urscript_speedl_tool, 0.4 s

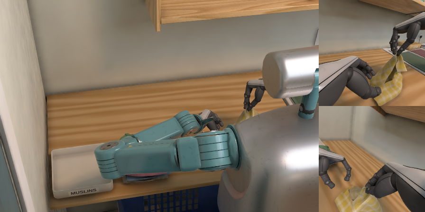R 324 1059 1273, -31 93 -19, -50 2 87, 0, tips 14 39 125, 21 47 125, 5 48 126. L 228 1124 1219, 70 71 5, 8 -1 -100, 35, tips 14 -22 124, 21 -72 125, 4 -71 125. Base. Camera 1234, 1 64 77, 100 -1 0

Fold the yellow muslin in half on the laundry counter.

speedl(in_tool([0.011, -0.037, -0.010, 0.18, 0.02, -0.18]), a=5) # right
rq_move(255) # right
set_thumb([0.000, 0.000, 0.000]) # right
set_index([0.000, 0.000, 0.000]) # right
set_middle([0.000, 0.000, 0.000]) # right
speedl(in_tool([0.018, 0.011, -0.014, 0.10, 0.45, -0.05]), a=5) # left
rq_move(164) # left
set_thumb([0.000, 0.000, 0.000]) # left
set_index([0.000, 0.000, 0.000]) # left
set_middle([0.000, 0.000, 0.000]) # left
set_base([0.000, 0.000, 0.000])
